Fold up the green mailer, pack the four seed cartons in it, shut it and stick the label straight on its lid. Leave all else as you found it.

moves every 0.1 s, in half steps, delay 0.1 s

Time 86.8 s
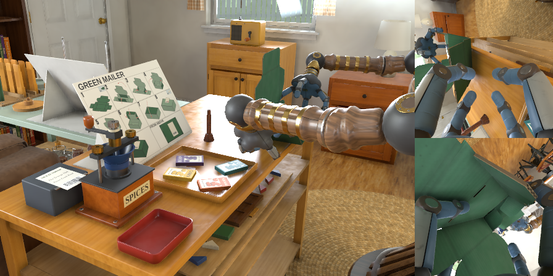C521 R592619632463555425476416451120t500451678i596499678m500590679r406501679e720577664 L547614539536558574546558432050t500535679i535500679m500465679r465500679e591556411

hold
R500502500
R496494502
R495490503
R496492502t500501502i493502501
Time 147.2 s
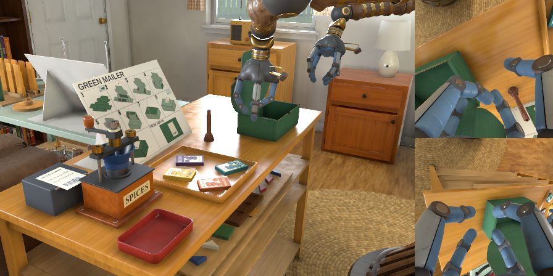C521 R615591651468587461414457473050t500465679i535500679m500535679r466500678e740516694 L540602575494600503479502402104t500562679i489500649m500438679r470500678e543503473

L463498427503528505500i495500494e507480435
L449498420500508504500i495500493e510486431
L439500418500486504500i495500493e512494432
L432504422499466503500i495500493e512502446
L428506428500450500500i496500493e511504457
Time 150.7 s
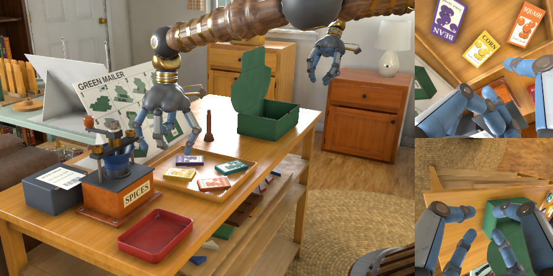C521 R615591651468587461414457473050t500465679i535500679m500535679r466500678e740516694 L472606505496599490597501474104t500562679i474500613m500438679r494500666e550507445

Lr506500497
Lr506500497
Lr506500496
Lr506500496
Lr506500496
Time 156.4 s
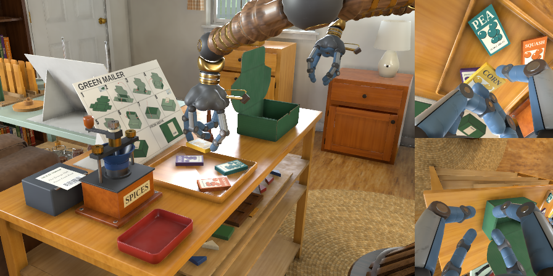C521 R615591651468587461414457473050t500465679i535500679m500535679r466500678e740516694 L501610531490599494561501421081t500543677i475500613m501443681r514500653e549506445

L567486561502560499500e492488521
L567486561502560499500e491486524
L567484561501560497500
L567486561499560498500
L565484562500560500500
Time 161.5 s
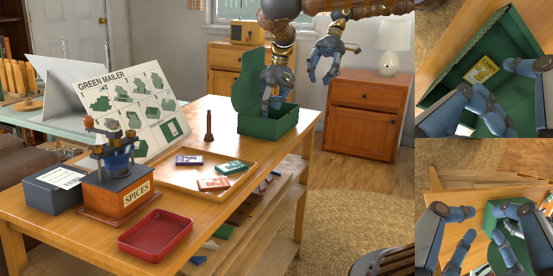C521 R615591651468587461414456473050t500465679i535500679m500535679r466500678e740516694 L562608612491599507448502414103t500561678i475500613m500439679r514500653e546506508

L463464422
L452486408e485480412
L448496403e489482412
L450500404e494488412
L450500404e498490412
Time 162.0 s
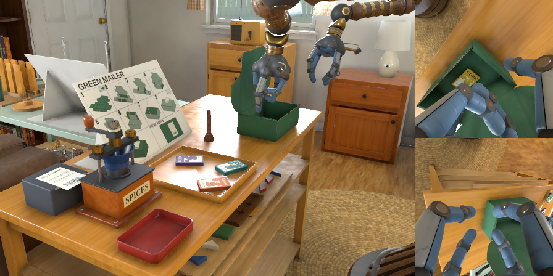C521 R615591651468587461414457473050t500465679i535500679m500535679r466500678e740516694 L550601590492599507448502414104t500562679i475500613m500438679r514500653e543500483

L447502406498504501500e503494412
L441502408500510500500e506490415
L436506415499520498500
L427506421499532498500
L421506431500544500500e510496447
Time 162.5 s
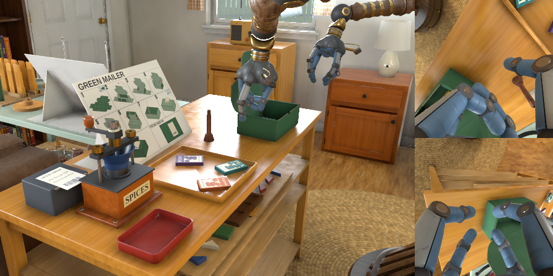C521 R615591651468587461414456473050t500465679i535500679m500535679r466500678e740516694 L534601566493599508439502421104t500562679i475500613m500438679r514500653e545498460

L415510436499552503500
L415510443499556503500
L417510446500558500500
L416510449500560500500e506514484
L416510449501560502500e503512492
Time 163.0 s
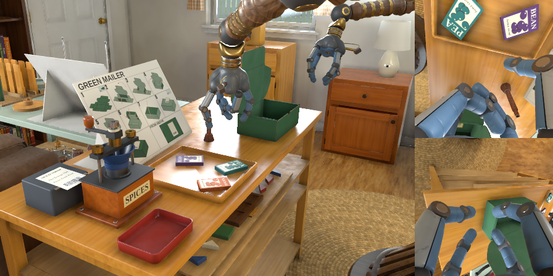C521 R615591651468587461414457473050t500465679i535500679m500535679r466500678e740515693 L511603550498599510408502461104t500562679i475500613m500438679r514500653e547500450

L418510448501560502500e500516500
L424510452501554502500e501522502
L453502471499534503500
L486502489499512503500
hold
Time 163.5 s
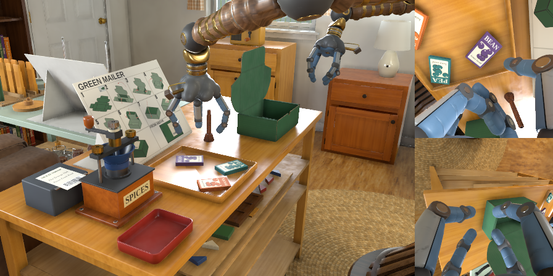C521 R615591651468587461414457473050t500465679i535500679m500535679r466500678e740516693 L494605540503599511400502503104t500562679i475500613m500438679r514500653e548503450

hold
hold
L502502499
hold
L502502499
hold
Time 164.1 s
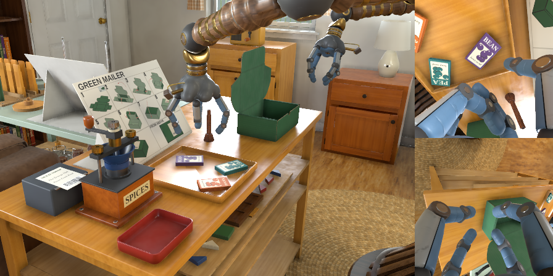C521 R615591651468587461414457473050t500465679i535500679m500535679r466500678e740516693 L494605540502599510400501503104t500562679i475500613m500438679r514500653e548503449

L502502499
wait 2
L487526486500496500500
L472552473500492500500
L470564470500492500500e501542511
L474564473500494500500e502536513
L483558484501496502500e502534513
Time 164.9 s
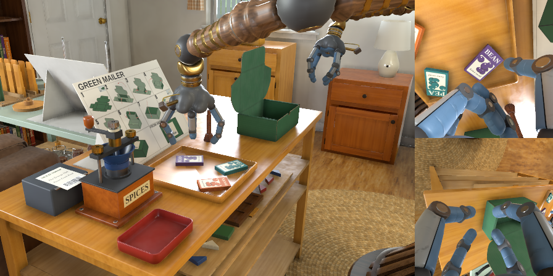C521 R615591651468587461414457473050t500465679i535500679m500535679r466500678e740516694 L488616535502599510400502498104t500562679i475500613m500438679r514500653e548511451

L494552492
L500540496
L501526497
L502512499
hold
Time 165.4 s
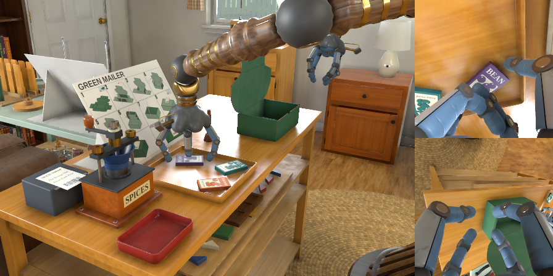C521 R615591651468587461414457473050t500465679i535500679m500535679r466500678e740516694 L486627533501599511400501497104t500562679i475500613m500438679r514500653e549517452

Lt500500499
Lt500499498
Lt500498498
L502498499t500497498
Lt500500501m499499500
Lt500502502
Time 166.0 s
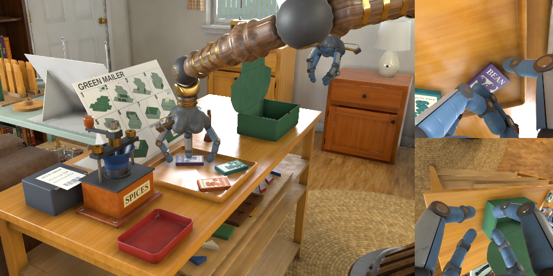C521 R615591651468587461414457473050t500465679i535500679m500535679r466500678e740516694 L486627533501599511400501497102t500560677i475500613m500438679r514500653e549517452

L502498499
hold
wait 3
Lt500491500m500504501
hold
Lt500491500m500505501
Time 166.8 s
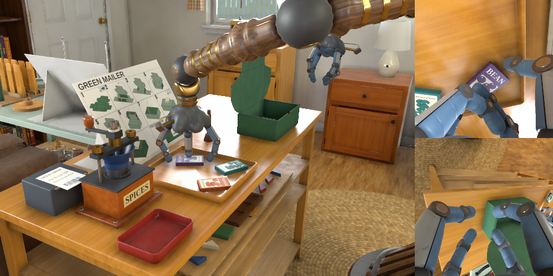C521 R615591651468587461414457473050t500465679i535500679m500535679r466500678e740516694 L487626533501599511400501497099t500558679i475500613m500439679r514500653e549517452

Lt500492500m500506500
Lm500506500
Lm500506500
Lm500506500
Lt500496499m501506499
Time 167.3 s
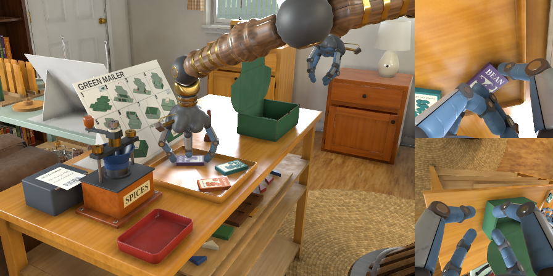C521 R615591651468587461414457473050t500465679i535500679m500535679r466500678e740516694 L487626533501599511400501497083t500549679i475500613m500446680r514500653e549517452

Lt500494498m501506499
Lt500492497
Lt500491497
Lt500490496
L502498499t500491497
L502486499
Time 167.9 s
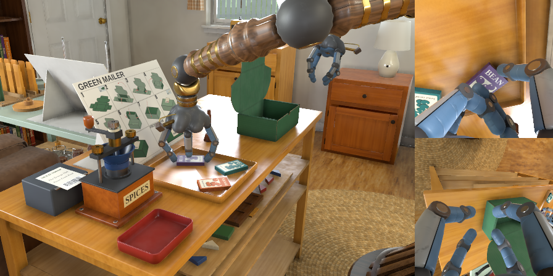C521 R615591651468587461414457473050t500465679i535500679m500535679r466500678e740516694 L487626533501599511400501497081t500545677i475500613m500445680r514500653e549517452

L504468500500498500500
L518448509500490500500e497466493
L537436522500478500500e497452488
L565446540500466500500e497456493
L585464553499456498500e496468502
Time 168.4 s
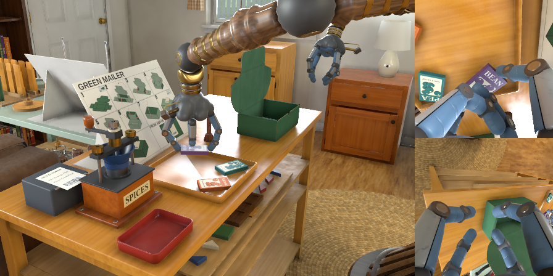C521 R615591651468587461414457473050t500465679i535500679m500535679r466500678e740516694 L492614537499599511401501485081t500544677i475500613m501444681r514500653e548507448

L592476558499450498500e493474514
L592478558499450498500e493480519
L592476558501450497500e491482528
L593478560501450497500e490482531
L594480557500450500500e489488538
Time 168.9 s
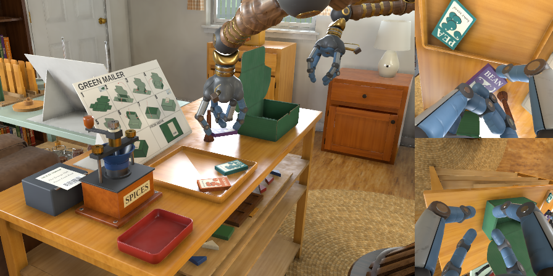C521 R615591651468587461414457473050t500465679i535500679m500535679r466500678e740516693 L516607553495599509418501443081t500544677i475500613m501444681r514500653e547500453

L593478560500452500500e488492550
L585478568501458497500e488496559
L579486573501466497500e488504572
L570490582499478498500e489510585
L562496590499490498500e493514596
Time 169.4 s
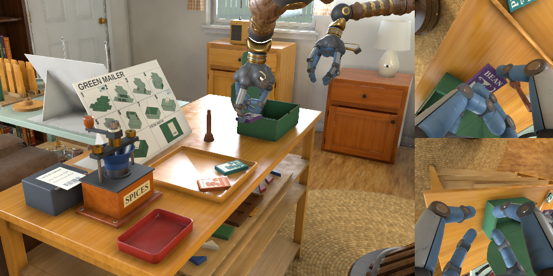C521 R615591651468587461414457473050t500465679i535500679m500535679r466500678e740516694 L539602572491599507446501416081t500544677i475500613m501444681r514500653e543499470

L556498595e497514601
L552500595e501512601
L553500594e506514597
L553500592503500501500e511516599
L548512588e515516592
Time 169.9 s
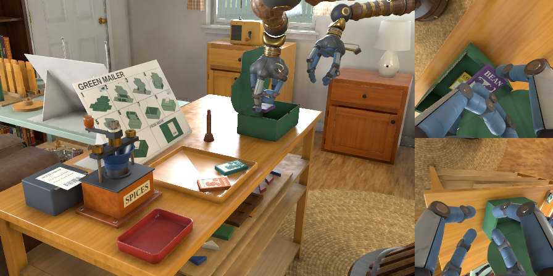C521 R615591651468587461414457473050t500465679i535500679m500535679r466500678e740516694 L554601598492600506448501415081t500544677i475500613m501444681r514500653e544503497

L541528578e519524586
L525550552e517538560
L510570526e514546535
L501578511e513550523
L497574504e512546516
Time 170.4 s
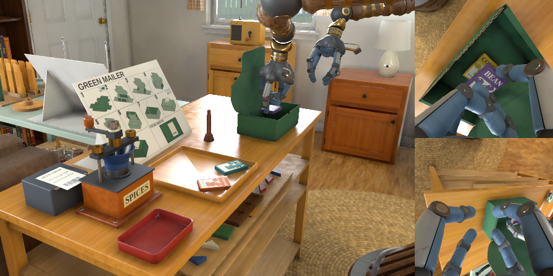C521 R615591651468587461414457473050t500465679i535500679m500535679r466500678e740516694 L561614614492600506448501415081t500544677i475500613m501443681r514500653e549512512

L500552500
L502526499
L501514497
L500512496
L498508496
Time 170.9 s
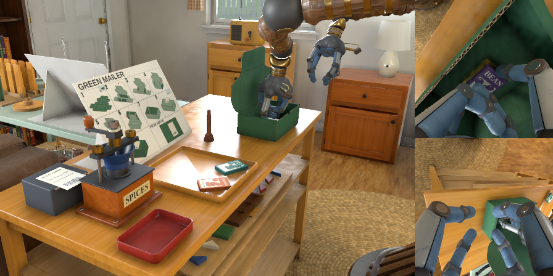C521 R615591651468587461414457473050t500465679i535500679m500535679r466500678e740516694 L561624615492599507448501415081t500544677i475500613m501443681r514500653e550517513

hold
hold
Lt500509500m500494500
Lm500493500
Lm500493500
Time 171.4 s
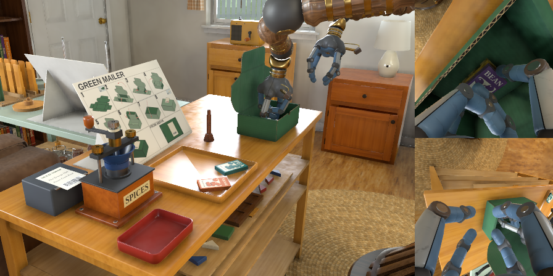C521 R615591651468587461414457473050t500465679i535500679m500535679r466500678e740516694 L561624615492599507448502415086t500547677i475500613m501442681r514500653e550518513

Lt500511501
Lt500510501m500499499
Lt500508501
Lm499501499
hold
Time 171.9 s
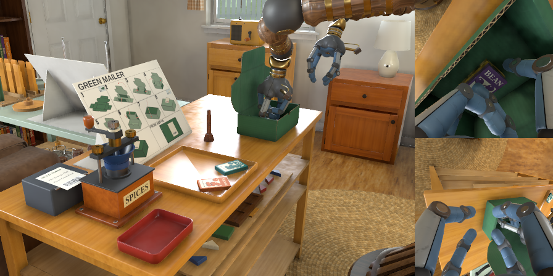C521 R615591651468587461414457473050t500465679i535500679m500535679r466500678e740516694 L561624615492599507448501415105t500562678i475500613m501437680r514500653e550518513

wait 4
L500500496
hold
L501500497
hold
L501498497
L501482497
